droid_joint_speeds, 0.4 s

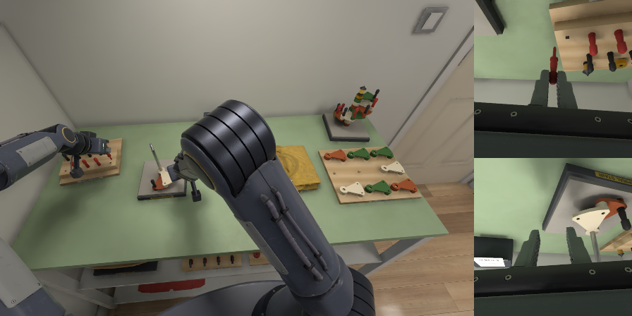R joints -51 56 -33 100 -25 5 44, 559 22 101, 58 11 -81, -19 98 0, 36. L joints 17 49 12 69 -19 28 -21, 710 286 124, 56 -17 -81, 28 96 0, 10. Torso joints 498. Base. Head -15 49. Camera 49 -18 728, 63 -17 -76, -27 -96 0

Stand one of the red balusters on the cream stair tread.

[1.25, -0.63, 0.95, 0.21, -0.18, 0.66, -1.05, 0.67, -0.92, -0.37, -0.84, 0.93, -0.13, -0.57, 1.00, 0.99, 0.000, 0.000, 0.000, 0.000, 0.00, 0.00]
